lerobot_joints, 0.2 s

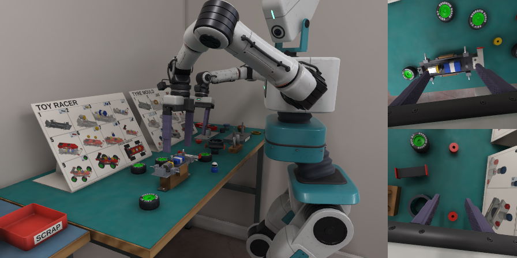R joints 100 63 -102 110 -79 70 -31, 446 -231 74, 8 28 -96, 97 -25 0, 66. L joints 127 34 -124 111 111 -74 48, 422 180 123, 3 9 -100, -28 -95 -10, 120. Torso joints 300. Base. Camera 173 1067 392, 21 -95 -22, -98 -22 1
{"right_j1.pos": 99.6, "right_j2.pos": 62.9, "right_j3.pos": -102.4, "right_j4.pos": 110.3, "right_j5.pos": -78.9, "right_j6.pos": 70.0, "right_j7.pos": -30.6, "right_grip.pos": 51, "left_j1.pos": 126.7, "left_j2.pos": 34.2, "left_j3.pos": -124.4, "left_j4.pos": 110.9, "left_j5.pos": 111.0, "left_j6.pos": -74.2, "left_j7.pos": 48.0, "left_grip.pos": 94, "t1.pos": 300.3, "forward.pos": 0.0, "left.pos": 0.0, "turn_left.pos": 0.0}

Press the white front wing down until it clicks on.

{"right_j1.pos": 99.6, "right_j2.pos": 62.9, "right_j3.pos": -102.4, "right_j4.pos": 110.4, "right_j5.pos": -78.9, "right_j6.pos": 70.0, "right_j7.pos": -30.6, "right_grip.pos": 51, "left_j1.pos": 124.0, "left_j2.pos": 33.8, "left_j3.pos": -125.8, "left_j4.pos": 111.4, "left_j5.pos": 108.4, "left_j6.pos": -71.9, "left_j7.pos": 51.3, "left_grip.pos": 94, "t1.pos": 300.4, "forward.pos": 0.0, "left.pos": 0.0, "turn_left.pos": 0.0}
